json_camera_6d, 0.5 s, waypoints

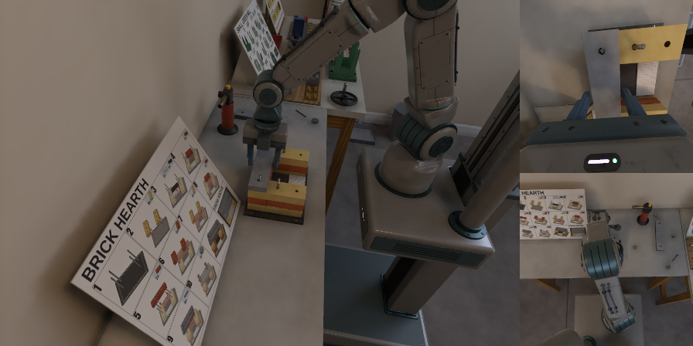R 9 -29 892, -6 73 68, 99 15 -8, 59. Base. Camera 683, 6 -73 -68
{"arm": {"position": [0.009, -0.029, 0.892], "rotation": [0.158, -0.663, 0.732, 0.986, 0.150, -0.076], "gripper": 0.059}, "base": [0.000, 0.000, 0.000]}

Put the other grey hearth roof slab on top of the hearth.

{"arm": {"position": [0.012, -0.082, 0.900], "rotation": [0.069, -0.674, 0.736, 0.996, 0.091, -0.010], "gripper": 0.059}, "base": [0.000, 0.000, 0.000]}
